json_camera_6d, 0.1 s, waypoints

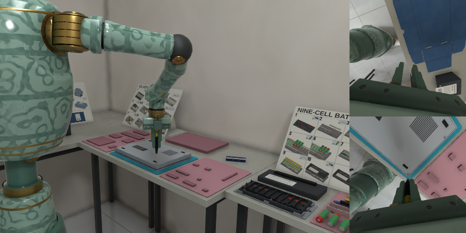R -76 117 1226, -2 97 24, 98 -3 18, 12. L -763 -11 1389, -1 97 23, -25 -22 94, 22. Base. Camera 506, 1 -97 -22
{"right": {"position": [-0.076, 0.117, 1.226], "rotation": [-0.179, -0.242, 0.954, 0.984, -0.028, 0.177], "gripper": 0.012}, "left": {"position": [-0.763, -0.011, 1.389], "rotation": [-0.967, 0.051, -0.248, -0.253, -0.225, 0.941], "gripper": 0.022}, "base": [0.000, 0.000, 0.000]}

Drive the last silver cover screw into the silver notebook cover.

{"right": {"position": [-0.075, 0.117, 1.226], "rotation": [0.304, -0.230, 0.925, 0.953, 0.080, -0.293], "gripper": 0.000}, "left": {"position": [-0.763, -0.012, 1.389], "rotation": [-0.967, 0.050, -0.249, -0.254, -0.223, 0.941], "gripper": 0.022}, "base": [0.000, 0.000, 0.000]}
